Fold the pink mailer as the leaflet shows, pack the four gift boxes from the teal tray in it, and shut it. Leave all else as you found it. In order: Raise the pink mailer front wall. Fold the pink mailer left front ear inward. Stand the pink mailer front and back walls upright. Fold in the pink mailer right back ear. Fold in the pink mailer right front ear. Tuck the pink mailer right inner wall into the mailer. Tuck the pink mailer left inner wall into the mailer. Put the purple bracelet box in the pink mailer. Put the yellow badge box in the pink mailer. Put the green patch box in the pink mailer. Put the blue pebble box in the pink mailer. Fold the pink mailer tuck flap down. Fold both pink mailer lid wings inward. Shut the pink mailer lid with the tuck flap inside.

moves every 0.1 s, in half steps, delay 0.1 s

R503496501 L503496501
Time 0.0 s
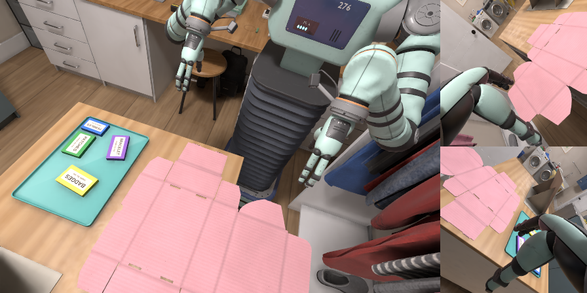C553 R498597381500600500461500408081t513490603i518589604m503590605e481602451 L566591314500600500539500592080t513510603i518411604m503410605e633592344

B499498502
B496493508
B493485516
B489478524
B485471531
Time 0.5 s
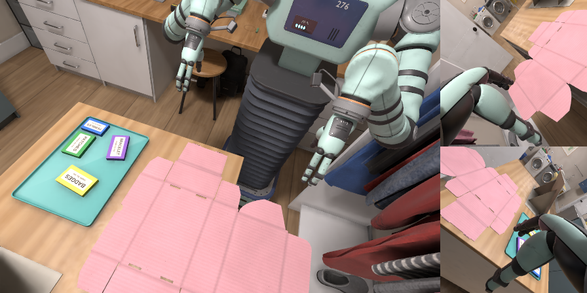C553 R498597380500600500464500407081t513490603i518589604m503590605e478601451 L568591316500600500535500593080t513510603i518411604m503410605e633592347

B483464538
L497496506 B480458544
B478453549
B476448555
B474444559
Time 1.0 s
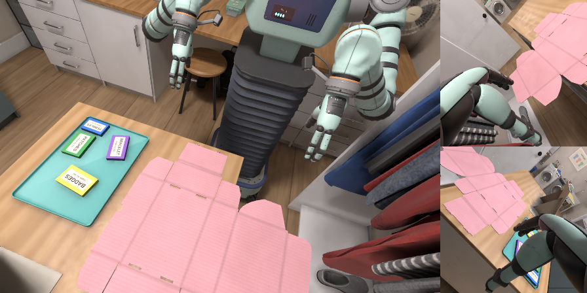C553 R491597383500600500480500402081t513490603i518589604m503590605e461601449 L570591332500600500519500598080t513510603i518411604m503410605e631592371

B473441562
B473438564
B472437565
B472437566
B472438565
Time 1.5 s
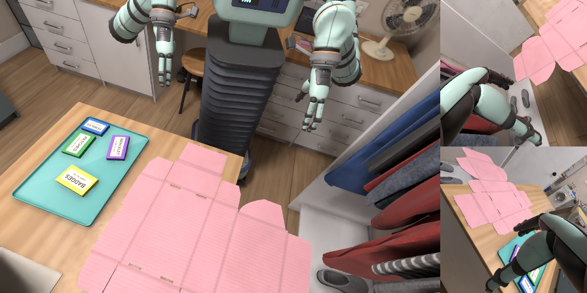C553 R480597385500600500505500400081t513490603i518589604m503590605e436601441 L570591354500600500495500600080t513510603i518411604m503410605e620592406

B472440563
B474442561
B475445557
B477450553
B479455547
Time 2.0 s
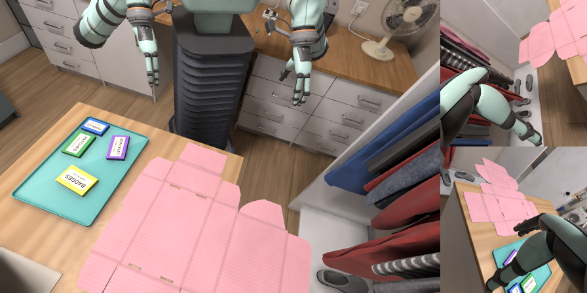C553 R470597383500600500528500404081t513490603i518589604m503590605e414602428 L565591375500600500472500596080t513510603i518411604m503410605e601592437

B481461541
B484467535
R505496504 B488473528
B491481521
B494488513
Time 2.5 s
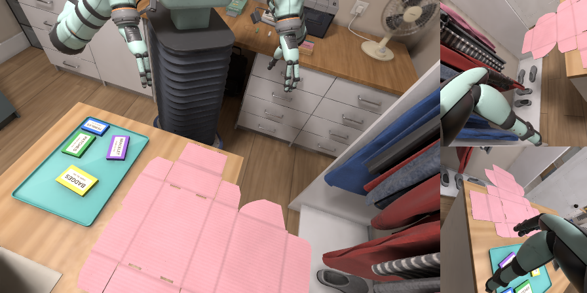C553 R465597381500600500541500409081t513490603i518589604m503590605e402601417 L559591386500600500459500591080t513510603i518411604m503410605e585592454

hold
hold
hold
hold
hold
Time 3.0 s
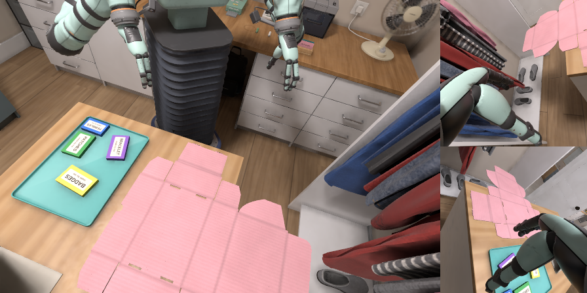C553 R465597381500600500543500410081t513490603i518589604m503590605e401601415 L560591387500600500457500590080t513510603i518411604m503410605e583592457

hold
hold
hold
hold
L502498503
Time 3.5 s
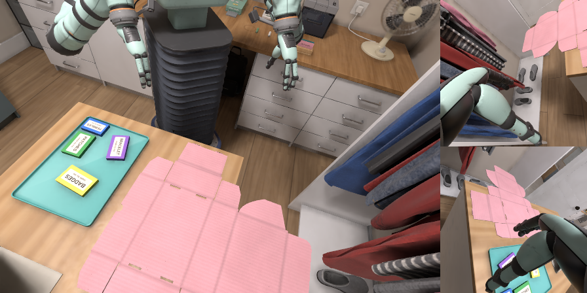C553 R465597381500600500543500410081t513490603i518589604m503590605e400602415 L559591387500600500457500590080t513510603i518411604m503410605e583592457

R501506502e472478491 L499506503e509504500
R500522500e465484487 L499520503e519510496
R501540497503500501500e487520489 L501534502e527522494
R503556496505500502500e503548496 L503546501501500502500e531526494
R504572495506500503500e508564507 L502554499e535526497
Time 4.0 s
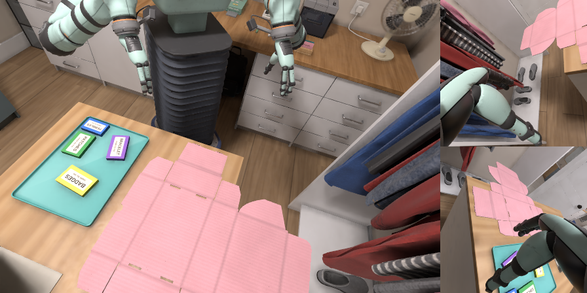C553 R465605380499600502542502409081t513490603i518589604m503590605e396602414 L559598387500600500457500590080t513510603i518411604m503410605e586595456

R505564497505500502500e506558503 L503546501e531520494
R503552498504500503500e504548495 L502536503e529518491
R502550499504500503500e503546494 L498532505e531514490
R502554499504500503500e503546494 L499534503e530512488
R503556498505500502500e503548494 L501536502e532508487
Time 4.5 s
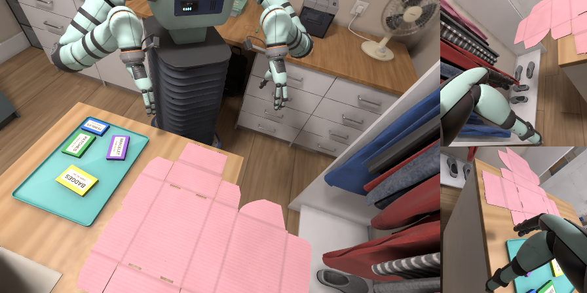C553 R466623379497600507542507410081t513490603i518589604m503590605e397617414 L559611387500600501457499590080t513510603i518411604m503410605e595601455

R503558496505500502500e503548494 L501534502e534504488
R503558496506500503500e505548493 L501534502e533498486
R502556499505500504500e504548491 L500530504e533490486
R503546501504500503500e501542486 L500524504500500500500e533480486
R501530502e498528480 L498512505e529470486
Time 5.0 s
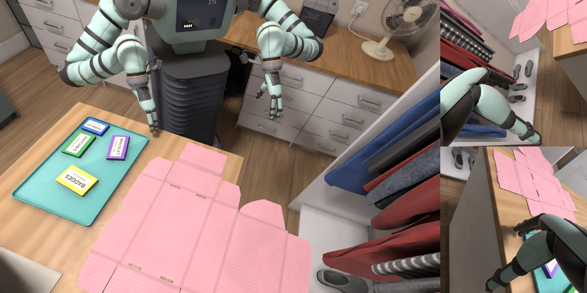C553 R466640378494599512542513410081t513490603i518589604m503590605e398630412 L559621387500600501457499590080t513510603i518411604m503410605e605601452

R500510500 L500498504500500500500e519464494
L499494503e507478501
Le501496502
hold
Rm500501501
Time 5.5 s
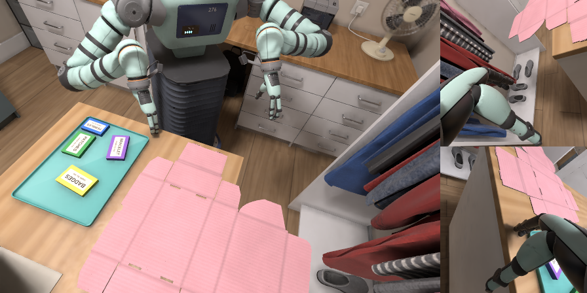C553 R466641378495599512542513410081t513490603i518589604m504589605e398633410 L559622387500600500457500590080t513510603i518411604m503410605e609594450

Re497496499
Re478468489
Re462444482
Rm500502501e464438481
R498506501e473446485
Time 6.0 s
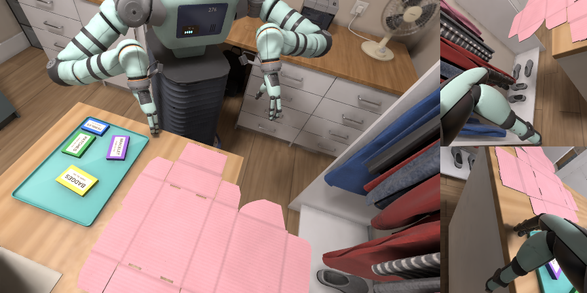C553 R466641378494599511542513410081t513490603i518589604m504589605e393626408 L559622387500600501457500590080t513510603i518411604m503410605e609595450

Re486468492
hold
hold
R515492478497486499500t500502501i500498501m500499500 L477508504485502494500t500498501i500502501m500502500
R531480453488474500500t500505501i500497501 L456518507469506490500t500496501
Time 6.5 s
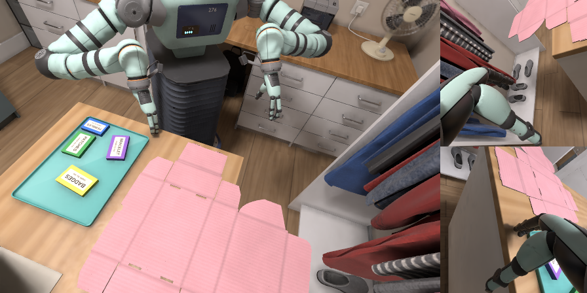C553 R467641377494599510544512411081t513490603i518589604m503589606e389618405 L559622387501600499457501590080t513510603i518411604m503411605e609595450

R535472444486470499500t500516504i500490503m500494500 L448520509465508487500t500485504i500510503m500505501
R536468446483470498500t500522503i499486503m500492500e541524479 L446516510465508487500t500497501i500504501m500504500
R536466446480470497500t500501500i500497500m500498500e544528480 L444512511466506489500t500496500i500503500m500504500
R536468446479468496500t500495498m500496499 L444512511466506489500t500497499i500504499m500506500
R538470445479470496500t500493498i500504498m500497499 L444516511465508487500t500493499i500505499m500510500
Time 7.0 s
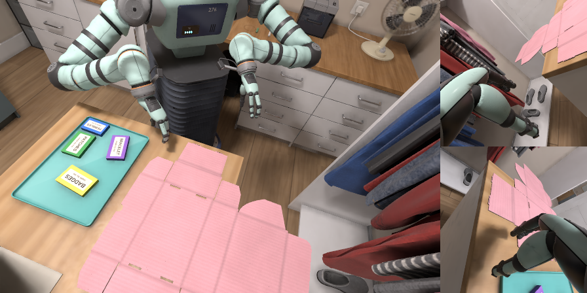C553 R477634361495600494567499426064t513504606i517578607m504583606e399623399 L544627387511594467465535587071t513502605i518420607m504416605e603604446

R539470442480470497500i500499499m500496500 L446514510465508487500t500492499m500511500
R539472444480470497500t500502499i500497499m500495500 L446514510466506489500t500496500i500507499m500510500
R539474444479470496500t500503500i500496500m500495500e548516483 L445514508466506489500t500496500i500509500m500505500e457524480
R539476444479470496500t500504500i500495500m500495500e549516482 L445514508465508487500t500496500i500508500m500505500e458520482
R539476444479470496500t500504500i500494500m500495500e548508480 L449510508466508489500i500504500m500505500e461528492
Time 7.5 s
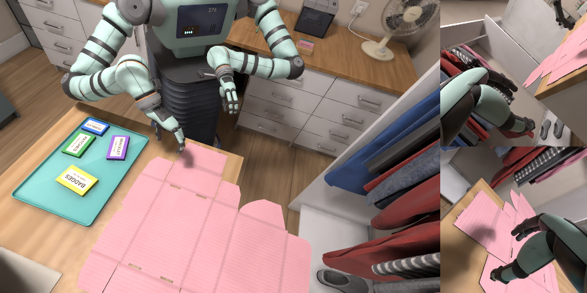C553 R488627344503597476585485450062t513502605i517577605m504576605e410626393 L529631388519576437477565572050t513493605i518431606m504430606e591616441

R539478444480470497500t500504500m500495500e548504480 L470506508481504495500t500497500i500502500e477520499
R542482444480470497500t500504500i500495500m500495500e550500479 L491500505493502499500t500499500m500501500e495504498
R544486443479470496500t500504500i500495500m500495500e550500479 Lt500492499i500507499m500503499
R546490442479470496500t500506500i500495500m500495500e553498480 Lt500498500i500501500m500501500
R547498444480472497500t500504500i500495500m500495500e558494481 Lt500496500i500502500m500502500
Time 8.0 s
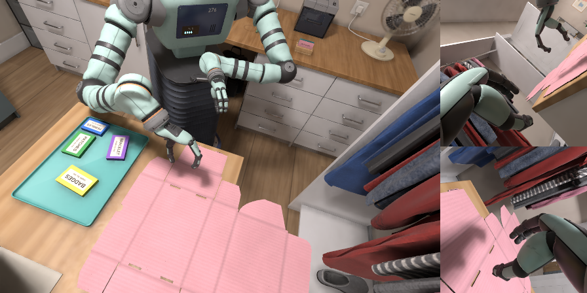C553 R500623327515591462595476480048t513508605i517569605m504568605e423626387 L523632388520566428482575564038t513487604i517437605m504435605e585621440

R550512447483476498500t500506500i500495500m500495500e562494484 Lt500501500i500497500m500499500
R553536455490486499500i500495500m500495500e561504491
R550556467t500504500i500496500
R530538483497500499500t500504500
R510510497t500502500
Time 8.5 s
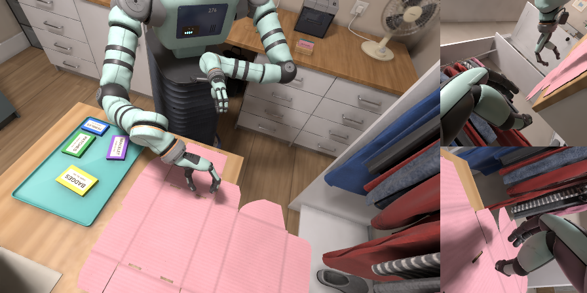C553 R513632314522588457596474497034t513515605i517562605m504561605e438626384 L523632388520567428482575564040t513487604i518435605m504434605e585621440

Rt500510498i500493499m500496499
Rt500503500i500499500m500499500
Rt499500500i500501500
Rt500497501
Rt500498500m500501500
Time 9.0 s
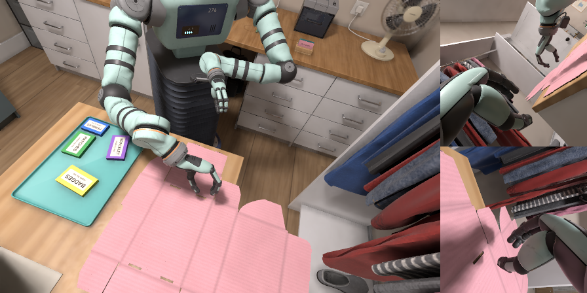C553 R514632314523587457596473497028t513519604i517560605m504560605e439627384 L523632388520566428482575564040t513487604i518434605m504434605e585620440

R500494504 L502496503
hold
hold
hold
R501512502
R503528501
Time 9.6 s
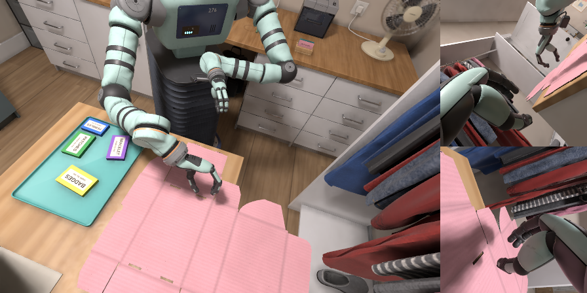C553 R514632314522587456596474497030t513518604i517560605m504560605e439627384 L524632388520566428482575564040t513487604i518434605m504434605e585620440

R501534502
R502532503
R502524503
R501516502
R501508502
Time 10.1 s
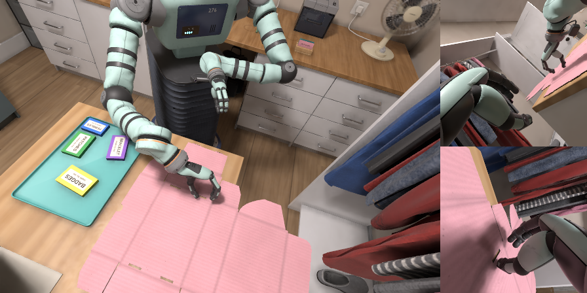C553 R514641314523587456596473497030t512518604i517560605m504560605e440630386 L524632388520566428482575564040t513487604i518434605m504434605e585620440

hold
R502506499
Rt503499501
Rt504499501
R502512499
R502518499t504498501
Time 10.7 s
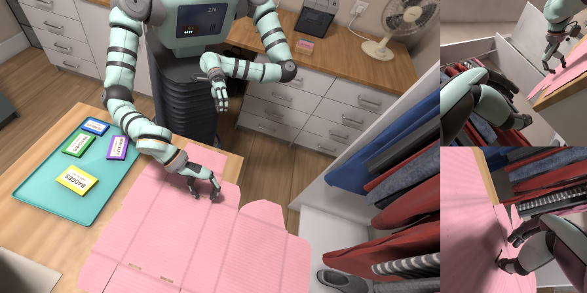C553 R514641314522587456596474497029t511519604i517560605m504560605e440630386 L523632389520566428482575564040t513487604i518434605m504434605e585620440

R502520499t505498501
R501518497t507497501 L501498497502500499500
hold
Rt509496502
R503516496t510495502 L502498499
R505514502
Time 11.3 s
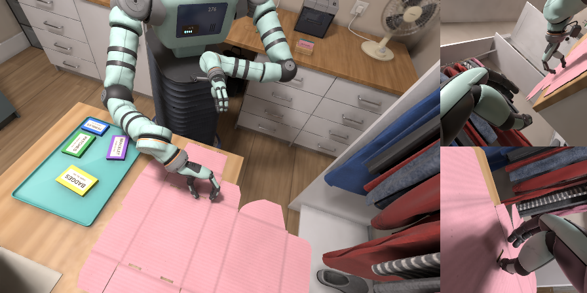C553 R514641315522587456597474497027t509520604i517560605m504560605e440630387 L523632389520567428482574564040t513487604i518434605m504434605e585620440

R507512508t511495501
R507508512t512495501
R508504514t515496501
R510504517502498499500t517496501
R513504523503494501500t517497501
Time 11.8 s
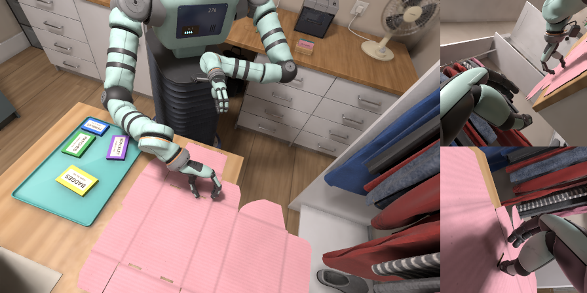C553 R515641316522587456597474497031t507517604i517560605m504560605e439631387 L524632388520567428482574564040t513487604i518434605m504434605e585620440

R516504525505492504500t513498500
R517506527503492505500t513498500
R520506528503490505500
R521508529506490506500t511499500
R521508529506490506500t510500500
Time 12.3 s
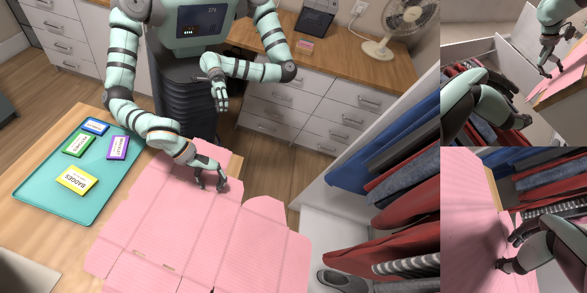C553 R519641322521589459598479504032t514516605i517560605m504560605e440631387 L523632389520567428482574564040t513487604i518434605m504434605e585620440

R520508528505490504500
R518508524505492504500t509501500
R513508520504494503500
R510506513t509502500
Rt509503500
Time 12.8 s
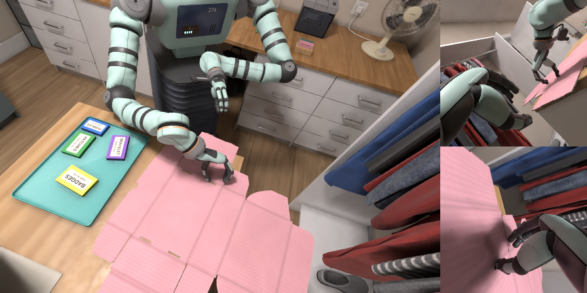C553 R523641328519591463598484511032t514515605i517560605m504560605e442629386 L524632389520567428482574564040t513487604i518434605m504434605e585620440

Rt508503499 L501498502
Rt508504499
R502506503500500500500t508504499
R502506503t507504500 Le499532523
R502506503502500499500 Le494568547
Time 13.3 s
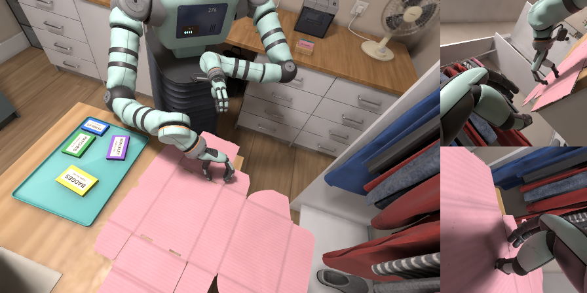C553 R523642329519591463598484511031t515516604i517560605m504560605e442629386 L523632389520567428482574564040t513487604i518434605m504434605e585620440

Rt506504500 L501498502e486578556
Rt506505500 Le477578561
Le471576567
Rt506505500 Le461572570
Le450568574
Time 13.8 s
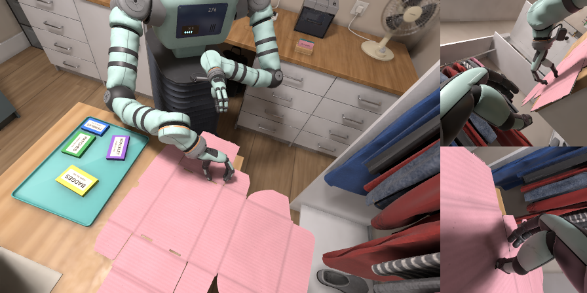C553 R523642329519591463598484511031t514517605i517560605m504560605e442629386 L523632389520567429482574565040t513487604i518434605m504434605e579641456

Rt505505499 Le452554566
hold
L503498501e494508510
hold
Rt504503500
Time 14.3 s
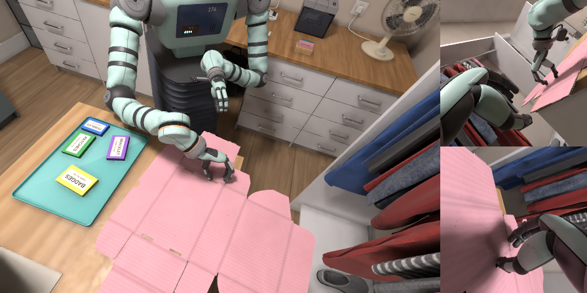C553 R523642329519591463598484511029t514519604i517560605m504560605e442629386 L523632389520567429482574565040t513487604i518434605m504434605e570652468

R501502502t504502500i500502500m500502500 L501500502
R482478501503500496500t504501500e493500499 L492518493495500498500
R457448497505500493500t504500500 L479538479489498497500
R433436491508500486500t498496500i500502500m500502500 L475542468487498498500
R417442487512500480500t496496500i500501500m500501500 L477538458487500498500t500498500i500502500m500502500
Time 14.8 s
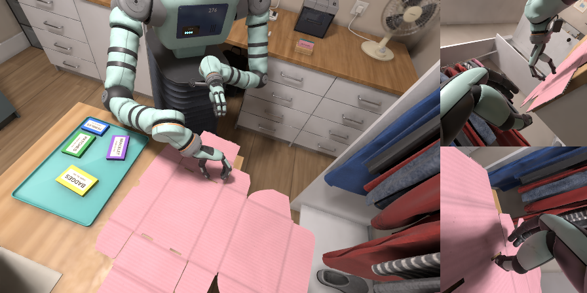C553 R519637328521591465598482511030t517520604i517562605m504562605e439629385 L522636386522564426482577561040t513487604i518434605m504434605e569652468

R409454484514498476500t496495500i500503500m500503500 L485530449489500497500t500497500m500501500
R408462483516498475500i500501500m500501500 L493520442489500497500t500488498i500508499m500504499e495478462
R407472481516500475500t499496500i500503500m500503500 L500510438t500497500i500504500m500503500e497474458
R404478480516500475500t499498500i500501500m500501500 L505500440t500497500i500504500m500504500e495476459
R401484482516498475500t499496500i500504500m500504500 L505496460t500501500i500500501m500500501
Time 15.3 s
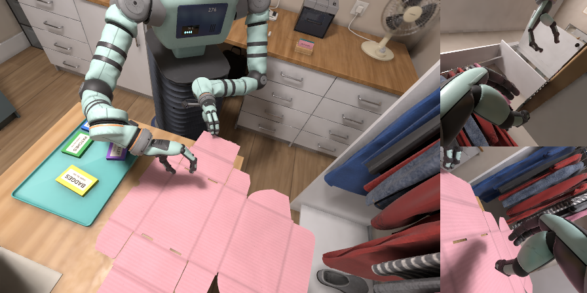C553 R495625324541588477591460508038t513514604i517565605m504565605e424626387 L518644370524555420484583553028t513480604i517440605m504437605e566648459

R402492484516498475500t500499500i500501500m500501500 L504496486t501487497i500508498m500504499
R404502485516498475500t500496500i500504500m500504500 Lt502476493i500516495m500508498
R404512485516500475500t500499500i500501500m500501500 Lt502476492i500516494m500509497
R411532488516500475500t500496500i500504500m500504500 Lt499511503i500493502m500499501
R423548493515498478500 Lt498519505i500489503
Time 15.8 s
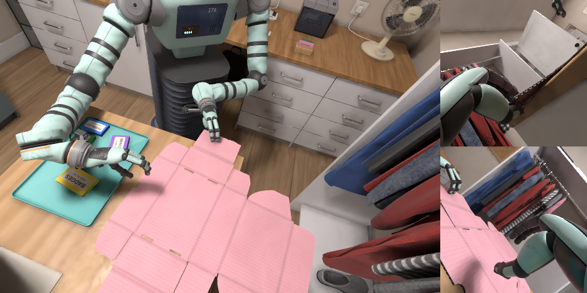C553 R468625319562578491578438501046t513510604i517569605m504569605e414624389 L519644365523556420484583553004t514465600i518451602m504445603e566646456

R452536497510500485500 Lt498521504i500488503
R485512502 Lt500507501i500496501
Lt500499500i500501500
R500496504 Lt500493500i500503500m500501500
Lt500493500i500506500m500505500
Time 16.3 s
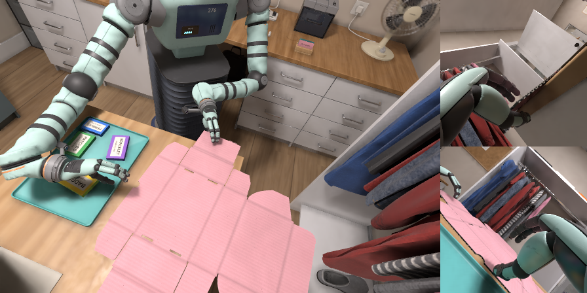C553 R458632317570571496571429496051t513507604i517571605m504572605e413624389 L519644365523556420484583553029t512482605i518440606m504441605e566646456

Lt500494500i500506500
Lt500495500i500507500m500505500
Lt500495500i500507500m500505500
Lt500495500i500507500m500505500
R502496503 Lt500499500m500505500
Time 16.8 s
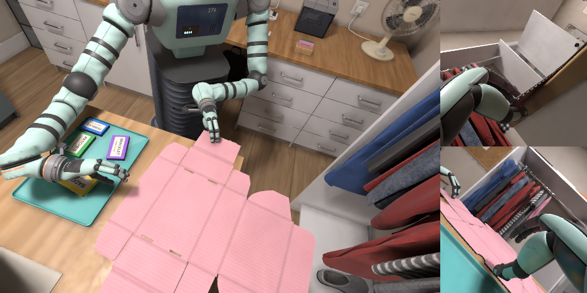C553 R457632317570571496571430496051t513507604i517571605m504572605e413623389 L519644365523556420484583553013t512474605i518449606m504448605e566646456

Lt501495498i500505498m500501499
Lt502482493i499512494m500505497
Lt504471486i498519490m500509495
Lt504471485i498522488m500512494
L500482500t503476488
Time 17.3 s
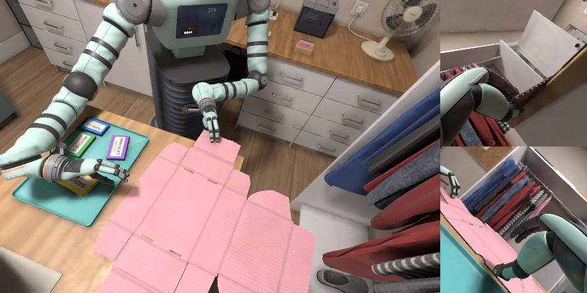C553 R457632317570571496571430496051t513507604i517571605m504572605e413623389 L519644365523555420484583553002t513465602i519453605m504449605e566646456

L499460498m501513494
L498448497t504476487i498520490
L497444495e495484480
L495444496t503483492i499515493m500508496e495482478
L498448497t503484493i499515493m499506497e494486481
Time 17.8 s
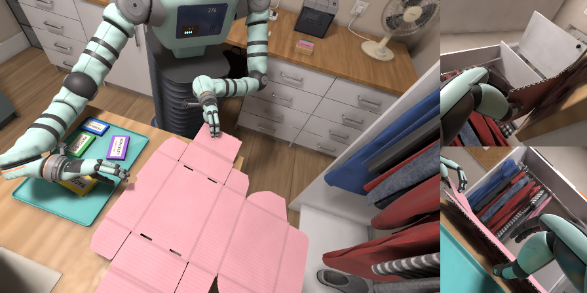C553 R457632317570571496571430496051t513507604i517571605m504572605e413623389 L518634363523556420484583553000t512465602i517455605m505453604e565644453

L499464498
hold
hold
hold
hold
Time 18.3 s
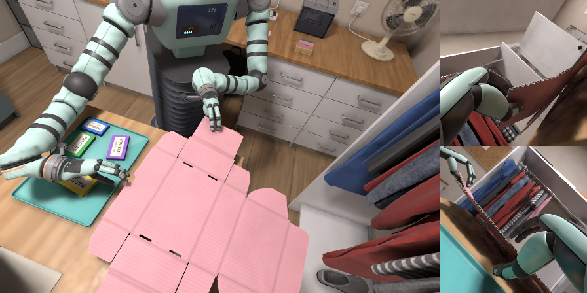C553 R457632317570571496571430496051t513507604i517571605m504572605e413623389 L518627363523556420484583553000t513465603i519455605m503453604e564642450

hold
L500496504
R500494504
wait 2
R526502501499500498500t500501500i500499500m500499500
R547506499500500496500t500503500i500497500m500497500
R554506498500500496500t500506500m500498500 L501496502
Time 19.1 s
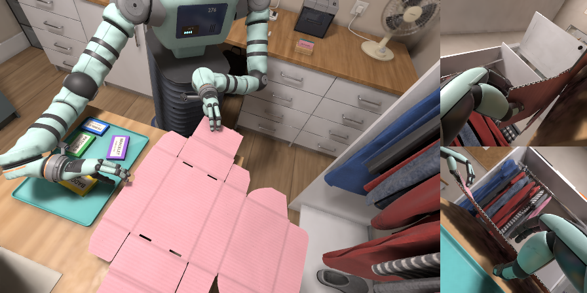C553 R460633317571571496571429496051t513508604i517571605m504571605e414624389 L518627363523556420484583553000t513465603i519455605m503453604e564642450

R552508499498500497500t500502500m500498500
R532502500
hold
Rt500499500
Rt500502500i500497500m500497500
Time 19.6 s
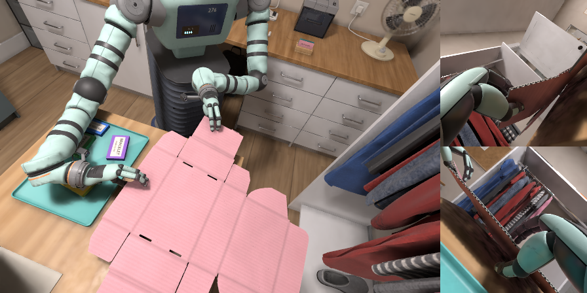C553 R470635316572569496569427496045t513511604i517569605m504569605e420626388 L518627363523556420484583553000t513465603i519455605m503453604e564642450

Rt500505500i500495500m500495500
Ri500495500m500495500
Rt500504500i500495500m500495500
Rt500504500i500495500m500495500
Ri500495500m500495500
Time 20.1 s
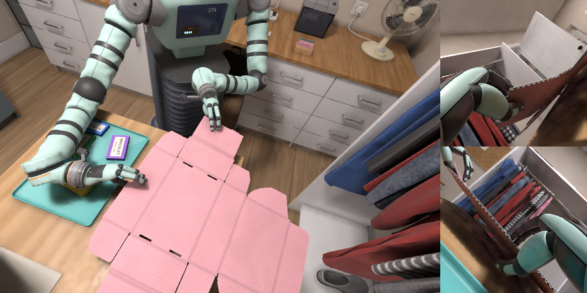C553 R469635316573569496569427496036t513515604i517563605m504563605e420626388 L518627363523556420484583553000t513466603i519455605m503453604e564642450

Rt500504500i500495500m500495500
Rt500504500i500495500m500495500
Rt500504500i500495500m500495500
Rt500504500i500495500m500495500
Rt500504500i500495500m500495500
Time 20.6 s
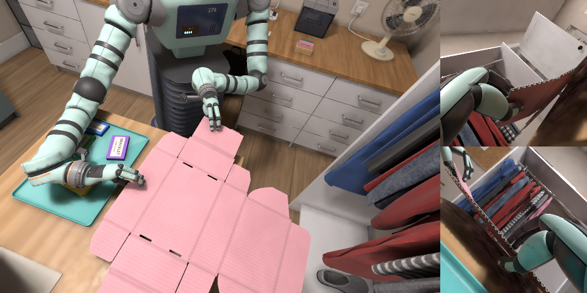C553 R469635316573569496569427496023t513520604i517556605m504555605e420626388 L518627363523556420484583553000t513466603i519456605m503453604e564642450

Rt500504500i500494500m500495500
Rt500504500i500494500m500495500
Rt500504500i500494500m500495500
Rt499505500i500498500m500495500
Rt500501500i500497499m500499500
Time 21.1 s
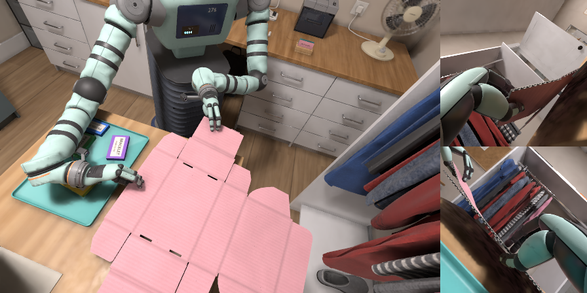C553 R469635316573569496569427496011t513525605i517550606m504548606e420626388 L518627363523556420484583553000t512466603i519456604m503453604e564642450

Rt501514496i500489496m500495497
Rt503526489i499482492m500491495 Li497514493m501507497
R502496503501500502500t504532483i498478488m500488493 L502498503
R505496502510502513500t502527485i498478488m501488493 L503504505t504481491i497515492m501508496
R507494501516506525500t501525487i498477488m501488494 L503510505t504478489i497517490
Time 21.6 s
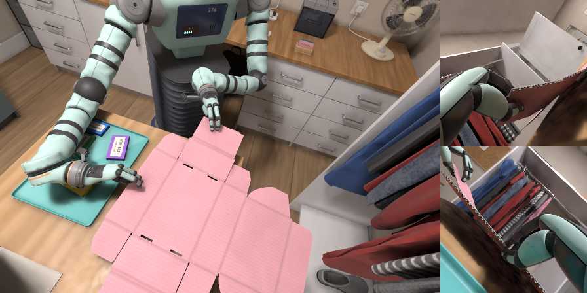C553 R470634316573569496568427496001t515533603i518547605m503546605e420627388 L518627363523556420484583553000t513466603i519457604m504453604e564642450

R506492499518508531500m501488494 L503512505t505475487i497519489m500509495
R508492498518508531500t501526486i498479489 L503512505t505474486m499509495
R508492498517508530500 L503512505t505473486i498520489m499510495
R510494497513506527500t501530484i499482490 L503514505t505473485
R511494499510506526500 L504514507
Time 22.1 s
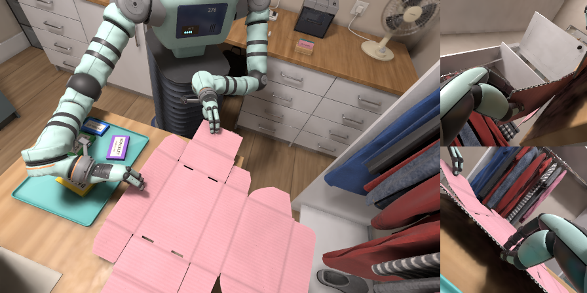C553 R471634316554584504583448481003t514529604i518543604m501546604e417622386 L518631363523556420484583553000t512466603i518457604m504453604e564644452

R511494499510506526500i498484491 L504514507
R510494497512506525500 L503514505
R511494499512506525500i499487493m504486493 L503514505t505475487i498518490
R514494497512506530500 L503514505t505474486i498519489e505500502
R518494495511506533500i499489494m504485492 L503514505t506472485i498520488m501511494
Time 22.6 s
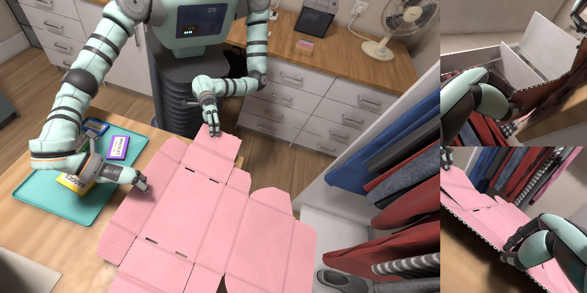C553 R473634315534593510591469473004t513527605i518540603m500547605e418615383 L518636364523555420484583553000t512466603i518457604m503454604e565645454

R522494495511506535500t506525486i499486492m502493497 L503512505t505475487i498519490m501509495
R520492495510506534500t506521488 L503512505t503481492i498515493m501506497
R520492495508506530500t502496504i501505504m501501503 L503514505
R520496495507504528500 L502514503
R520498495507502528500t503498503m501502501 L502514503t503480491
